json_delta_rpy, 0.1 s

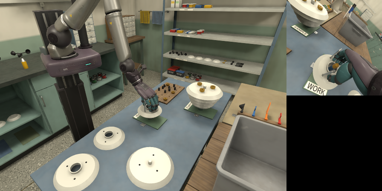R 461 275 94, -2 5 -100, 95 30 0, 51, tips 15 13 125, 21 80 126, 4 78 125, -12 79 122, -28 81 110. Base. Camera 1017 -152 577, -70 49 -51, 59 81 -3

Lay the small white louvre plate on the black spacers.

{"arm": {"position": {"x": 0.1, "y": 0.1, "z": 2.2}, "grip": 0.58, "thumb": {"thumb_x": 0.0, "thumb_y": -1.3, "thumb_z": 0.0}, "middle": {"middle_x": 0.0, "middle_y": 1.5, "middle_z": 0.1}, "ring": {"ring_x": 0.0, "ring_y": 1.1, "ring_z": 0.0}}}
